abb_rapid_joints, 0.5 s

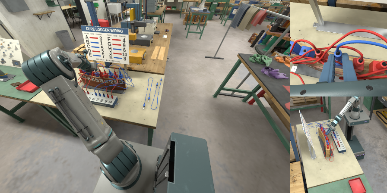R joints 27 38 -28 84 -12 22 40, 508 -557 205, 19 -67 -72, -96 -27 0, 12. Torso joints 529. Base. Head -77 47. Camera -58 72 680, 15 -66 -73, -97 -22 0
MoveAbsJ [27.2,38.3,-27.6,84.1,-11.6,21.9,40.1], vmax, fine, tool0;
g_MoveTo 12.5;
Set_torso [528.6];
Set_base [0.0,0.0,0.0];
Set_head [-77.0,47.0];

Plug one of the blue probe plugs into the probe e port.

MoveAbsJ [26.9,40.7,-28.1,85.2,-11.3,19.0,41.2], vmax, fine, tool0;
g_MoveTo 0.5;
Set_base [-0.2,-0.1,0.0];
